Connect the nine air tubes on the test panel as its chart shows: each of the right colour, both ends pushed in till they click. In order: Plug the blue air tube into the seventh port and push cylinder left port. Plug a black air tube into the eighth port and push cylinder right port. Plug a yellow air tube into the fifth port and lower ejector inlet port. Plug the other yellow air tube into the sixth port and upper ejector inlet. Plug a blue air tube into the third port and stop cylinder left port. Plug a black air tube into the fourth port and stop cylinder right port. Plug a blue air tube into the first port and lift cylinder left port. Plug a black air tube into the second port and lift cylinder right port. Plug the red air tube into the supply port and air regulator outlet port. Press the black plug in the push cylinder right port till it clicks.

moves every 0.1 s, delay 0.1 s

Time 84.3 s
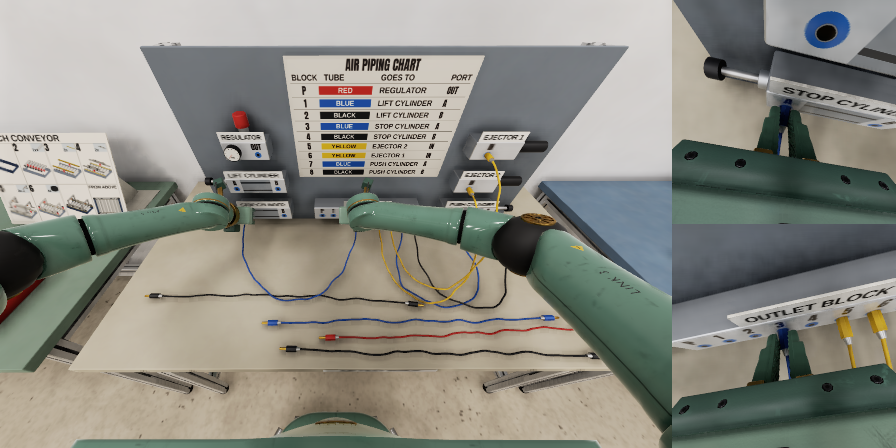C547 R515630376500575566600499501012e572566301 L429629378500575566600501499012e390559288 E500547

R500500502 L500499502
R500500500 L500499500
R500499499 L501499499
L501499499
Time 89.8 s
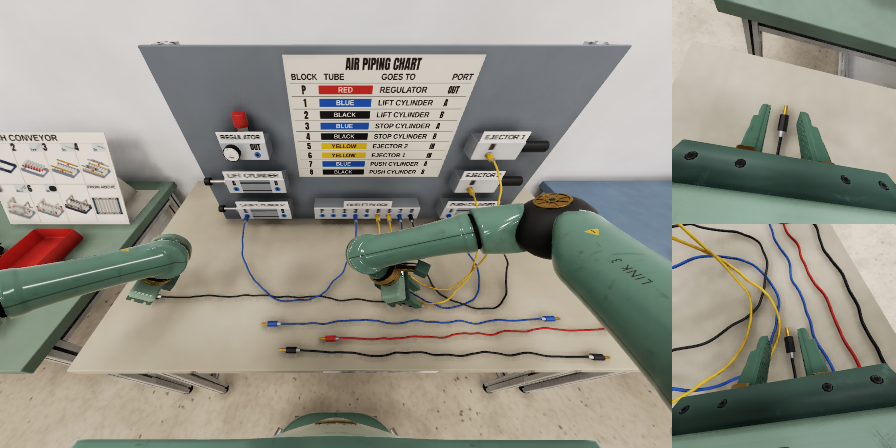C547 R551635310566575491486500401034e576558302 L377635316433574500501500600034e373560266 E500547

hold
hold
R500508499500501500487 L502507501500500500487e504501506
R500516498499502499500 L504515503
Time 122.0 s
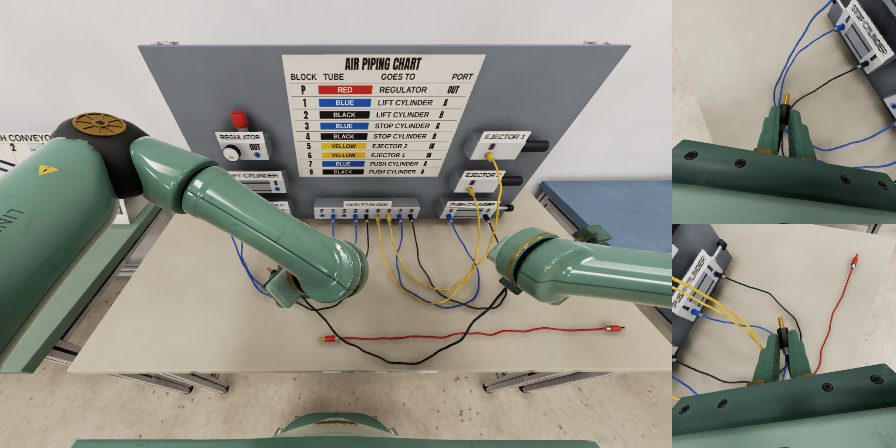C547 R589598310553574541560500420012e627547266 L469600311448575542563501577012e432532307 E500547

R453482526500486500500 L495474524501514500500
R452486527500485500500 L495474524500514500500e474491494
R451492527500485500500 L494475524500514500500e471494493
R450496528501485500500 L494475525500514500500e470503493
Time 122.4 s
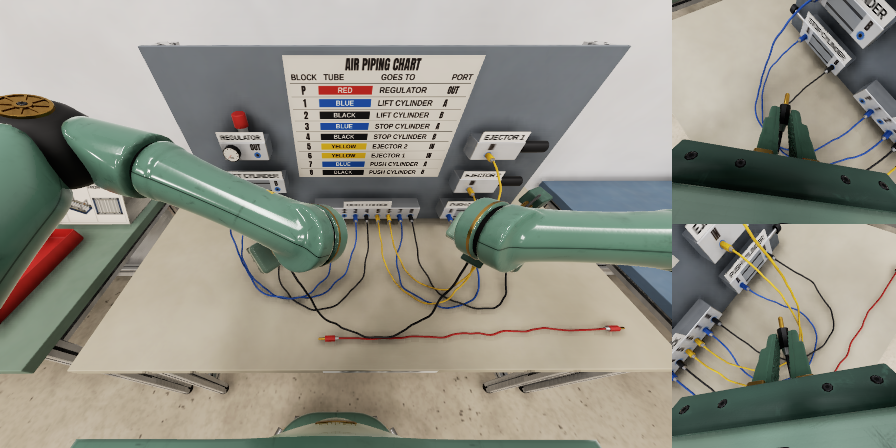C547 R568592322544574550576499435012e615546283 L467589322459575552578500562012e420528305 E500547

R451503528501486500500 L495478527500514500500e470514493
R452509529500485501500 L494482529501515500500
R454515528500485501500 L493487531501515500500
R455520527501485500500 L493493533501514500500
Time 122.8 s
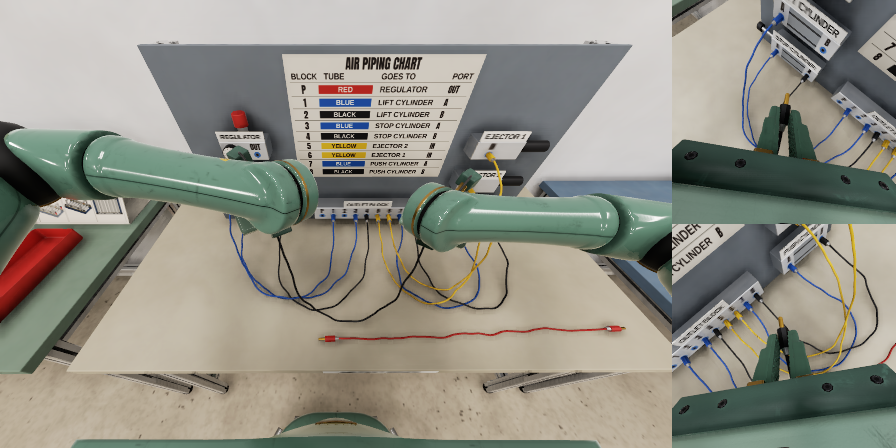C547 R548595335532575558588499452012e601554292 L464581335471575560590500544012e408536301 E500547

R457524527501485500500 L493503533500514500500
R459528527501485501500 L493511533500514500500
R461531526501485501500e478517504 L493517531501515501500e486539486
R462532525501485501500 L494521528501515500500e487534485
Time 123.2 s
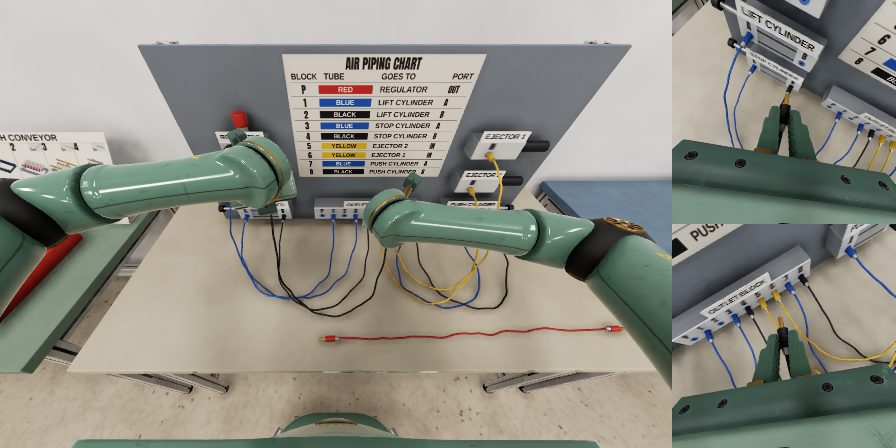C547 R530607346520574564596499471012e589564296 L462584349483575564597501524012e401551296 E500547

R462532525501485501500 L495524526501515499500
R463533526500485501500 L495524526501514499500
R465533527500485500500 L496524526500513500500
R469532527501487500500 L497523525500510500500
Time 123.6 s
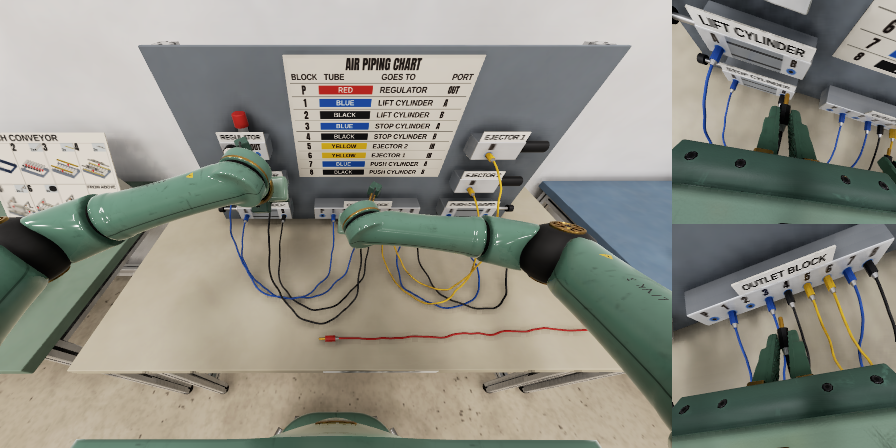C547 R514621358506575566600499492012e578568298 L459594361496575567600501504012e397559292 E500547

R477528525501491501500 L499521520500506499500
R486522520 L501517515
R494513512 L501510508
L501504501
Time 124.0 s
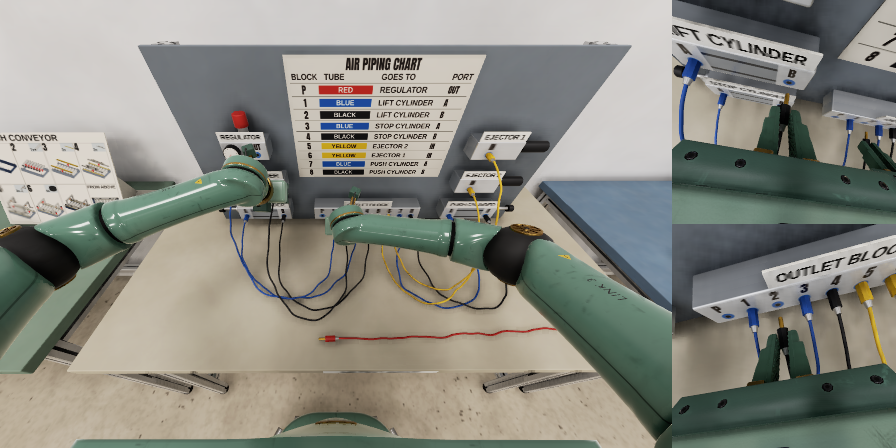C547 R506630366500574567600500500012e569571299 L459601368500575567600501499012e398562291 E500547

hold
R501500499
hold
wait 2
R501499504 L500498504
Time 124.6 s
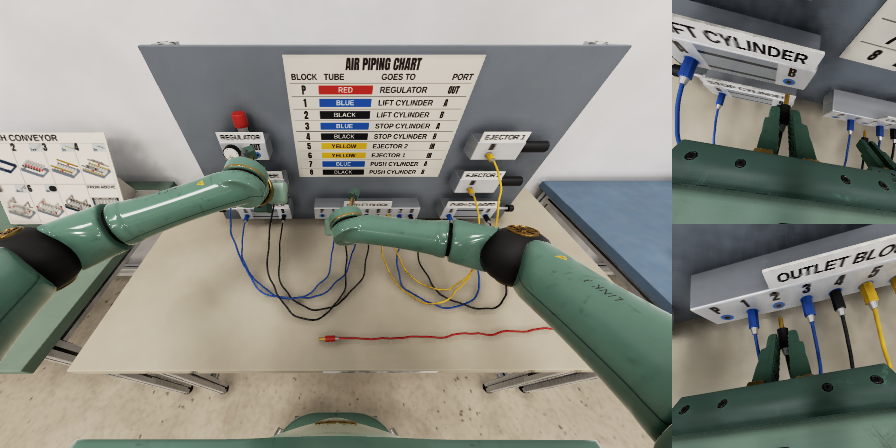C547 R506631367500574567600500500012e569571299 L459601368501575567600500499012e398562291 E500547

R502498508 L500498508500499500500
R501498508 L500498508
R501499506 L500499506
R500499505 L500499505
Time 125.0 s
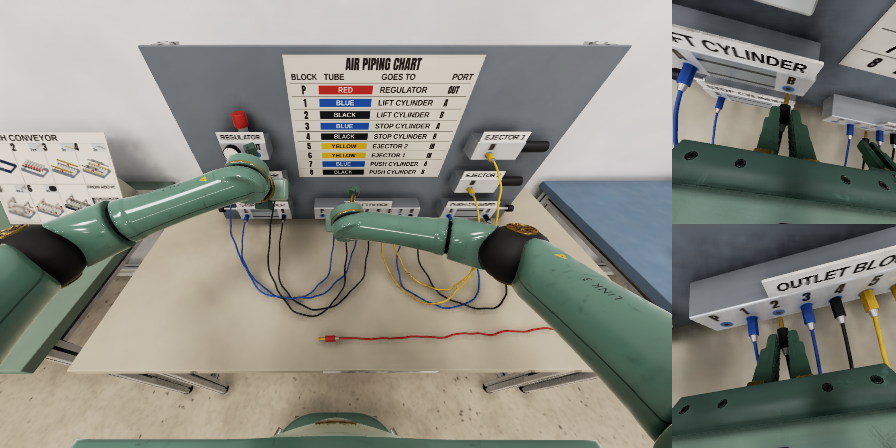C547 R507630369500574567600500500012e568570299 L459601371500575567600500500012e399562292 E500547

R500499505 L500499504
R499499504 L500500504
R500499504 L500500503
L500499502
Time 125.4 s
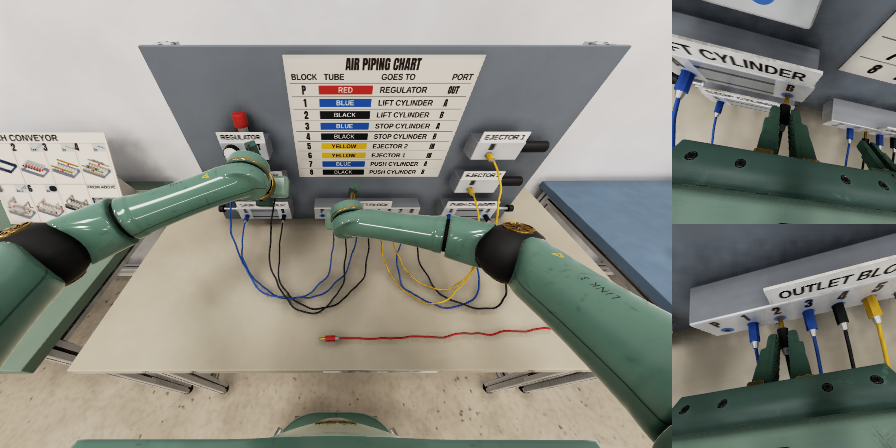C547 R507630372500575567600500500012e566570300 L459601373500575567600500500012e400562293 E500547

hold
hold
hold
R501499504 L500499505
R501499508 L500499509
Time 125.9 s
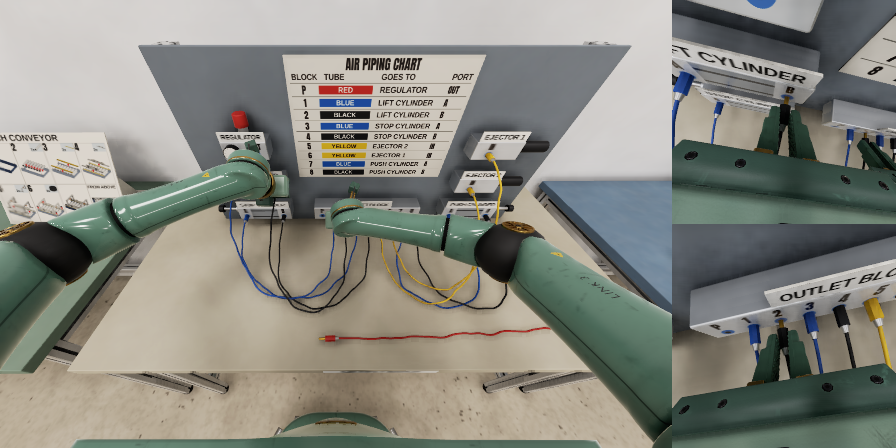C547 R507630372500575567600500500012e566570300 L459601374500575566600500500012e401562294 E500547

R501500511 L500500510
R501500511 L500500510
R501500511501500500500 L500501511
R501500512 L500501512
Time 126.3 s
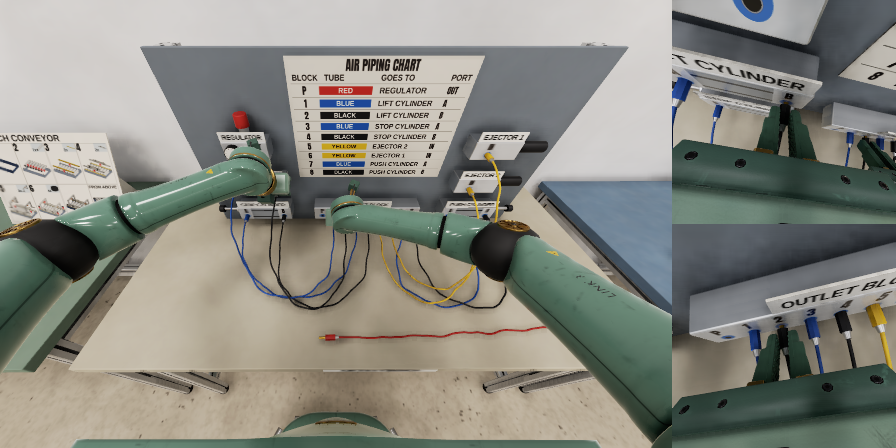C547 R507631375500575566600500500012e564569301 L459601377500575566600500500012e402562296 E500547

R501500512 L500501511
R501500508
R501499504 L500500505
R501499501 L500499502
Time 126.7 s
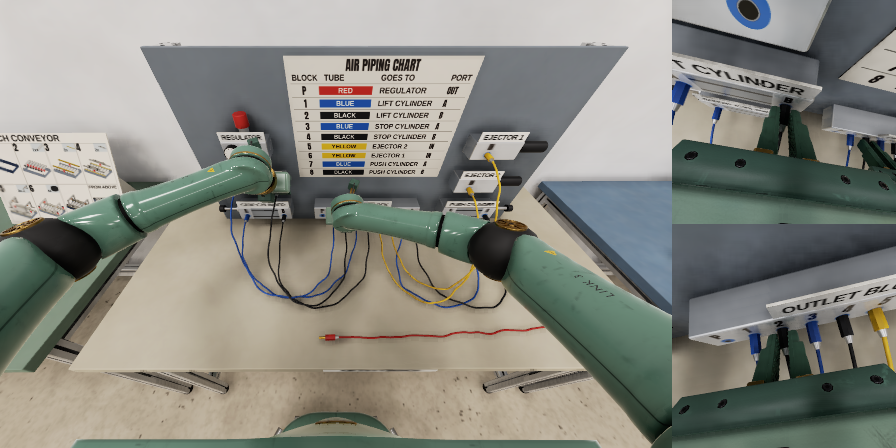C547 R507631376500575566600500500012e564569301 L459601377500575566600500500012e403561295 E500547

R501499499 L500499500
R501499498 L501499499
L501499499
hold
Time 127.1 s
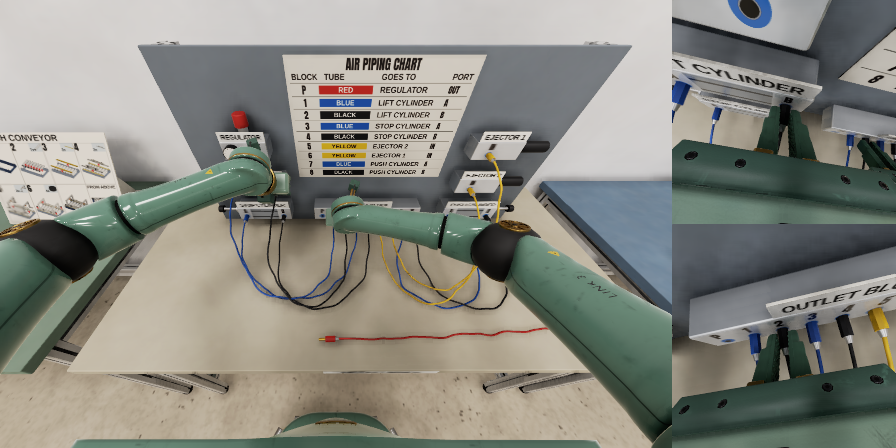C547 R507630375500574567600500501012e565569300 L459601376500575566600500500012e402561294 E500547

hold
R501499498500500500513 L501499499500500500513
hold
L500499499
hold
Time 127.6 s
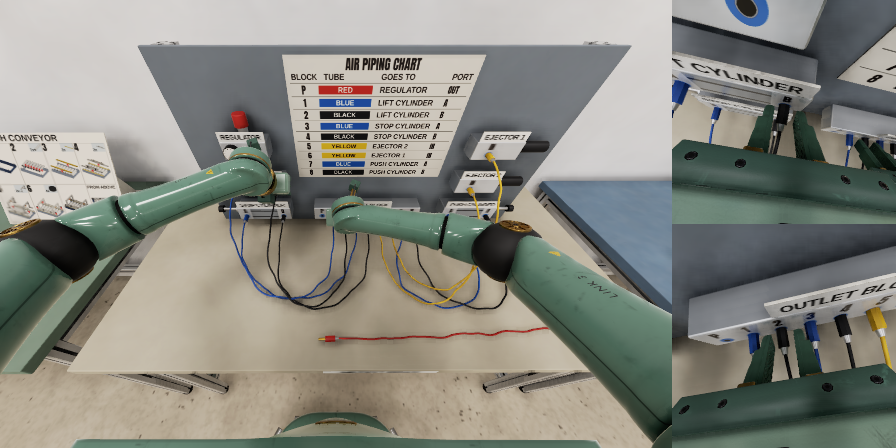C547 R507630374500574567600500501025e565569300 L459601376500575566600500500025e402561294 E500547

R500493494500501500500 L499496496
R501482484500502500500 L500489490
R509472475500505500500 L502483483501498500500
R521468469500509500500e528490499 L504482478501493500500
